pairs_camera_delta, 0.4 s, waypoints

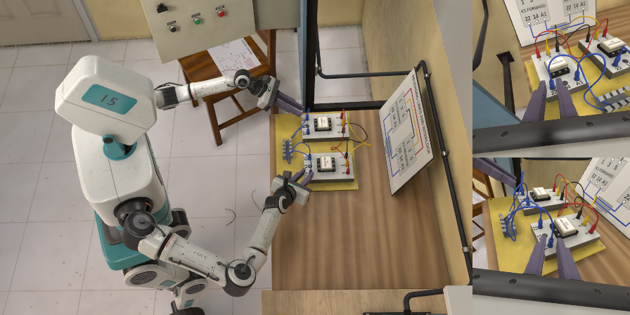R 255 60 1848, 49 -36 79, 85 39 -35, 21. L 247 -184 2000, 86 44 26, -28 83 -48, 21. Base. Camera 1708, -11 -53 -84

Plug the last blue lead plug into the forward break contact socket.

R: position x=-51 y=-17 z=-82 rotation rx=+0.0 ry=-0.1 rz=+0.0 | L: position x=-62 y=-37 z=-68 rotation rx=-0.1 ry=+0.0 rz=+0.2 | base forward=+0 left=+0 turn_left=+0.0
